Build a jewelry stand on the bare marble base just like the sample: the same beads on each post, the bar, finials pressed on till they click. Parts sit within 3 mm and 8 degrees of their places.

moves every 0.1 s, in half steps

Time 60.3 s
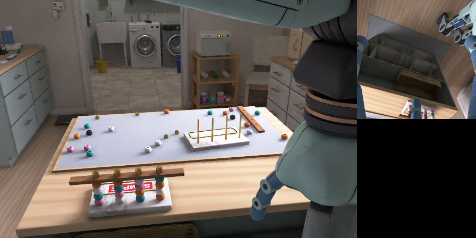C522 R532565309499600500400499501142t500418647i571541647m429541647e449492285

hold
R500502500
Re501492502
Re503480500
Re506472501
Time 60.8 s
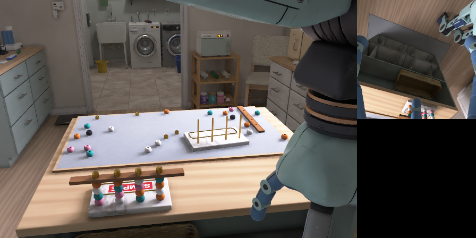C522 R532565309499600500400499501142t500418647i571541647m429541647e450490285

Re506466501
Re508462501
Re511458501
Re511456501
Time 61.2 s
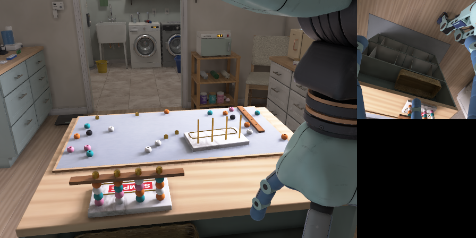C522 R532565309499600500400499501142t500418647i571541647m429541647e451482285

Re511458501
Re510464500
R502500499e510472500
Re507480499
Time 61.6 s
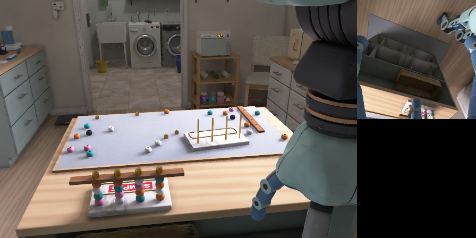C522 R532565309499600500400499501142t500418647i571541647m429541647e454474286

R500498500
R499498498
hold
hold
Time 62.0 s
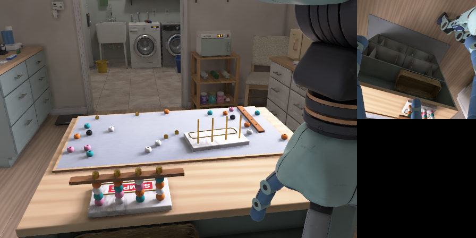C522 R532566309499600499400499501142t500418647i571541647m429541647e454472285

hold
hold
hold
hold
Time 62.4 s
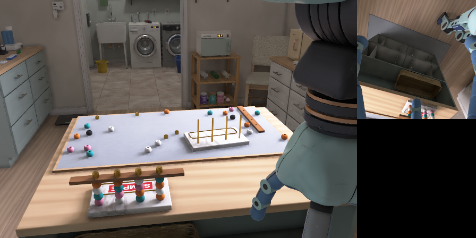C522 R532565309499600499400499501142t500418647i571541647m429541647e454472285

hold
hold
hold
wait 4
R500526500t500508500i493496500m507496500
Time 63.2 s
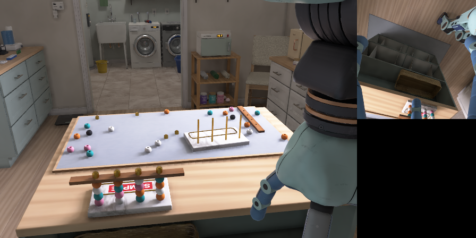C522 R532566309500600500400500501142t500418647i570541647m429541647e454472285

R501552502502500499500t500512500i490494500m510494500
R501564502t500511500i490495500m510495500
R500558500t500508499i491495499m509495499
R500534500t500506500i491495500m509495500
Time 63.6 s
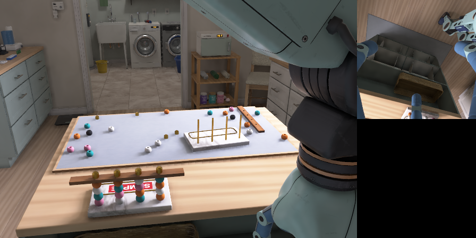C522 R532579309500600500400500501117t500433647i557533647m443533647e459474287

Rt500505500i491494500m509494500
Rt500506500i490494500m510494500
Rt500507500i490494500m510494500
Rt500508500i490494500m510494500
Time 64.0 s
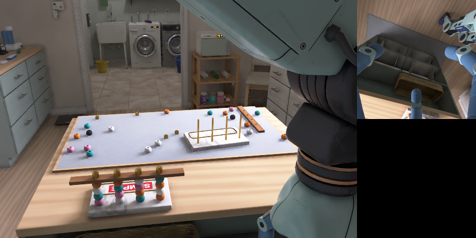C522 R532579309500600500400500501094t500441647i545526647m455526647e459474287

Rt500508500i490494500m510494500
Rt500508500i490494500m510494500 B501500503
Rt500508500i489494500m511494500 B504499511
R498500501t500508500i489494500m511494500 B507498521
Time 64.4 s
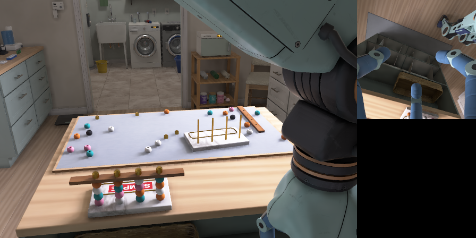C522 R531579312500600500400500499068t500451647i533519647m467519647e459474288

Rt500511500i489494500m511494500 B511496532
Rt500512500i495497500m505497500 B514495541
Rt500512500i496498500m504498500 B517495550
Rt500512500 B520495557
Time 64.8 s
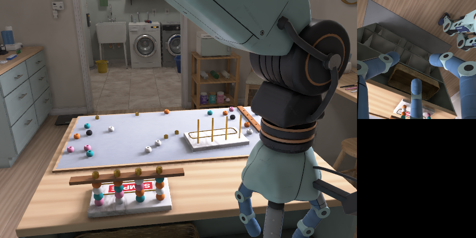C522 R527579331500600500401500485047t500465647i526515647m474515647e459474297

Rt500502499i494497498m506497498 B522494563
Rt500501500i499499500m501499500 B524494570
Rt500503499i498498499m502498499 B525494574
R500500500t500508498i495497498m505497498 B526493578
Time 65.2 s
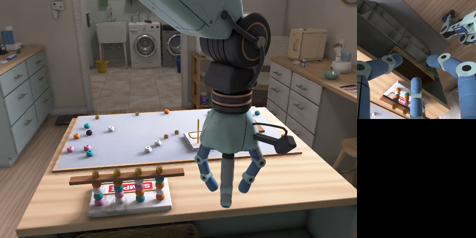C522 R515579361500600500407500464039t500470646i523513646m477513646e456474312

Rt500501500i501501500m499501500 B527493578
Rt500500501i500501500m500501500 B527493578
Rt500499501i504502501m496502501 B527493579
B526493577
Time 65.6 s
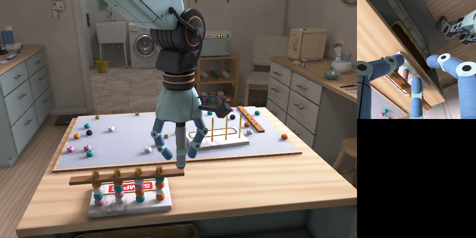C522 R494579390500600500418500443039t500471646i523513646m477513646e449474328

Rt500501500i502501501m498501501 B525493573
B524494568
B522494563
B518495555
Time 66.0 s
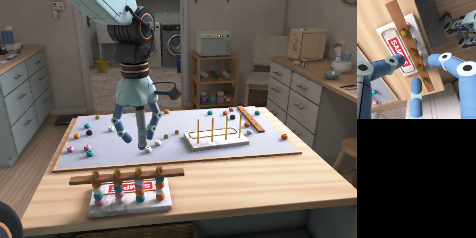C522 R472579410500600500431500427040t500472646i524514647m476514647e439474341

B515496547
B513496538
B510497529
B507498519
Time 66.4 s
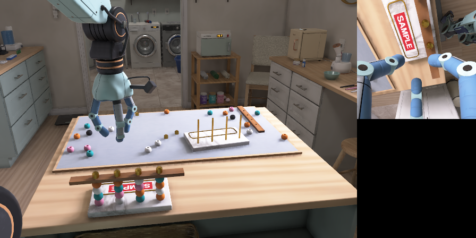C522 R458579419500600500439500420040t500472646i524514647m476514647e433474347

B503499509
hold
hold
hold
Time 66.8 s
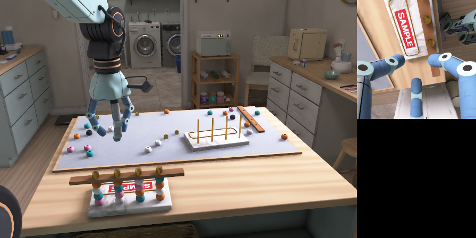C522 R458579419500600500440500420040t500472646i524514647m476514647e432474347

hold
R482510522
R462520543
R449528561
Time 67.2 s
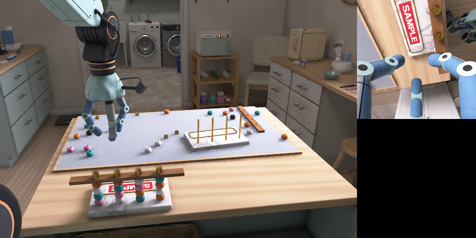C522 R452582425500600500440500420040t500472646i524514647m476514647e432475351

R439532571
R434536575
R434536578
R432536579
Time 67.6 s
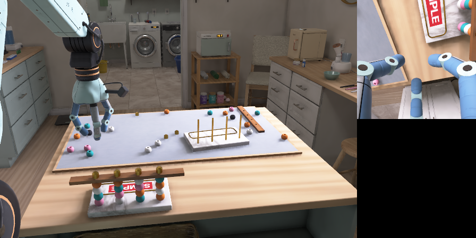C522 R438589442500600499440500420040t500472646i524514647m476514647e429482365

R432536579
R434536578
R434536578
R432536579
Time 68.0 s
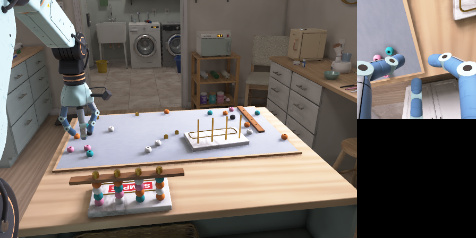C522 R423597459501600499440500420040t500472646i524514647m476514647e424493380

R432536579
R434536578
R434538578
R438542572
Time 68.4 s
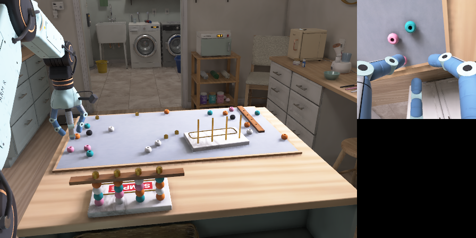C522 R408606476501600499440500420040t500472646i524514647m476514647e417509394

R446546563
R465550543
R485550520
R498530507
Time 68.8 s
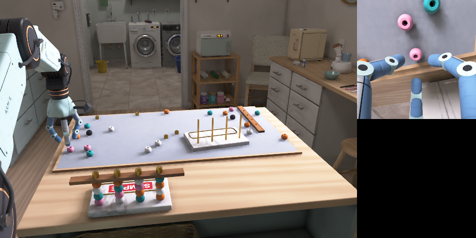C522 R402616483500600499440500420040t500472646i524514647m476514647e413524402

R500510503
hold
hold
R507522499
R514542499
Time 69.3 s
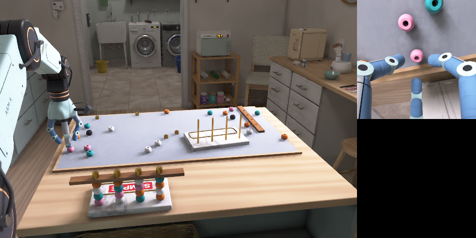C522 R402618483500600500440500420040t500472646i524514647m476514647e414525403

R512538498
R504520499
R500506500
hold
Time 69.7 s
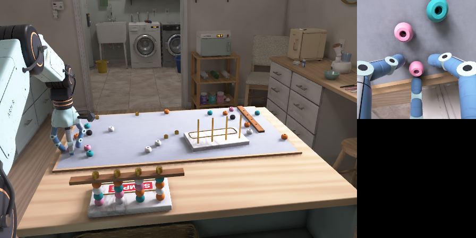C522 R404623483500600500440500420040t500472646i524514647m476514647e414527404

hold
Rt500504500i496497500m504497500
hold
Rt500504500i495497500m504497500
Rt500504500i495498500m505498500
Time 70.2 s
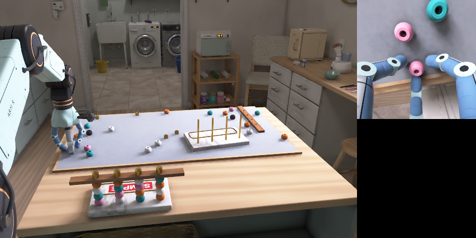C522 R404623483500600500440500420032t500476646i521511647m479511647e414527404

Rt500504500i495498500m505498500
Rt500504500i495498500m505498500
Rt500504500i495497500m505497500
Rt500504500i495497500m505497500
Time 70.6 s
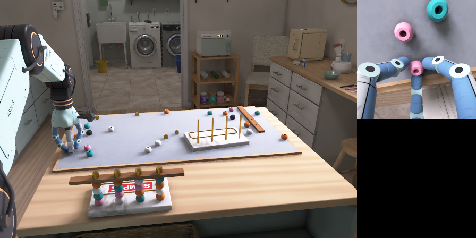C522 R404623483500600500440500420021t500481646i515509647m484509647e414527404

Rt500504501i499499500m501499500
R500502500t500502499i496498498m504498498
Rt500504497i492496495m508496495
hold
Ri493496497m507496497
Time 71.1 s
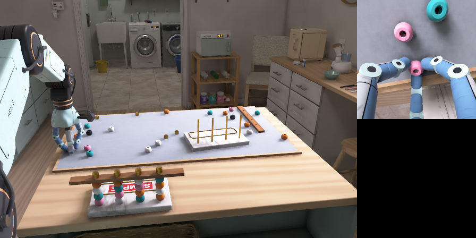C522 R404624483500600500440500420018t500482646i514508646m486508646e414527404

Ri494497497
R500496500
R501472502
R501446502
